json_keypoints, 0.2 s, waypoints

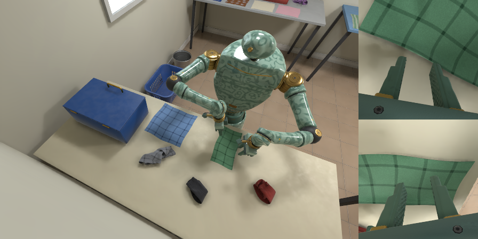R 453 -19 78, 0 31 -95, -96 -25 -8, 34. L 528 121 77, 0 -21 -98, -97 -25 6, 34. Base. Camera 1031 -47 960, -51 -23 -83, -42 91 1
{"right": {"points": [453.1, -55.9, 192.0, 478.8, -12.1, 80.0, 426.8, -25.9, 75.6]}, "left": {"points": [528.0, 146.9, 193.8, 501.7, 114.5, 78.1, 553.9, 128.2, 75.0]}, "base": [0.0, 0.0, 0.000]}

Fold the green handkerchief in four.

{"right": {"points": [472.6, -52.7, 179.8, 499.4, -8.4, 68.2, 445.8, -14.6, 66.0]}, "left": {"points": [509.8, 138.8, 184.0, 482.1, 109.4, 67.8, 535.8, 115.8, 66.0]}}
